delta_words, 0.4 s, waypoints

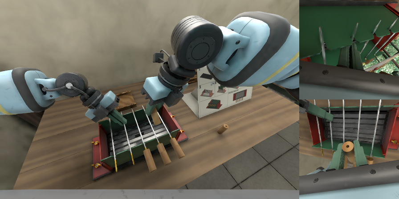R 8 257 197, -33 94 1, 78 26 57, 21. L -109 354 212, 59 79 -16, 79 -53 31, 4. Base. Head 0 47. Camera 476, 0 73 69, 100 0 0

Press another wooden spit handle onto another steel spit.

R left 38 down 14 near 134 tipnear 20 cw 1 tipright 8 close 21 L down 1 tipaway 0 close 4 E499499
